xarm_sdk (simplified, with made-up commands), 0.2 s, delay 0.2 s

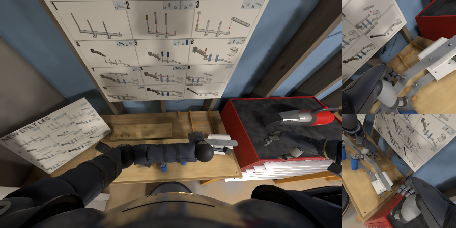R 272 -451 291, -1 9 -100, 91 42 3, 48, tips 15 15 124, 21 78 125, 3 78 125, -13 79 122, -28 81 109. L 359 -156 160, 1 0 -100, -99 11 -1, 33, tips 15 -12 124, 14 -76 125, 6 -44 74, -10 -40 66, -22 -39 60. Base. Camera 122 -3 777, 59 -3 -80, -4 -100 0
right.set_servo_cartesian([272.5, -451.4, 290.8, 178.3, -4.8, 114.9])
right.set_gripper_position(424)
right.move_thumb(15.1, 15.2, 124.1)
right.move_index(20.7, 78.3, 125.2)
right.move_middle(3.4, 77.8, 125.3)
right.move_ring(-13.0, 78.8, 121.7)
right.move_little(-27.5, 81.4, 108.9)
left.set_servo_cartesian([359.5, -155.7, 159.8, -179.6, 0.0, -96.1])
left.set_gripper_position(295)
left.move_thumb(15.3, -11.8, 124.3)
left.move_index(14.3, -76.4, 125.0)
left.move_middle(6.5, -43.8, 74.3)
left.move_ring(-9.9, -40.1, 65.8)
left.move_little(-21.5, -39.2, 59.5)
base.move(0.0, 0.0, 0.0)

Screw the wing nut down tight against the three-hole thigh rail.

right.set_servo_cartesian([273.4, -451.8, 290.3, 178.3, -4.9, 114.9])
right.set_gripper_position(423)
right.move_thumb(15.5, 15.0, 124.0)
right.move_index(20.6, 78.7, 124.9)
right.move_little(-27.4, 80.8, 109.6)
left.set_servo_cartesian([363.8, -177.6, 159.5, -179.6, -0.2, -96.0])
left.set_gripper_position(343)
left.move_thumb(14.4, -11.0, 124.3)
left.move_index(13.8, -86.3, 125.0)
left.move_middle(6.4, -43.8, 74.4)
left.move_ring(-9.9, -40.0, 65.6)
left.move_little(-21.1, -39.1, 59.5)
base.move(0.1, 0.0, 0.0)
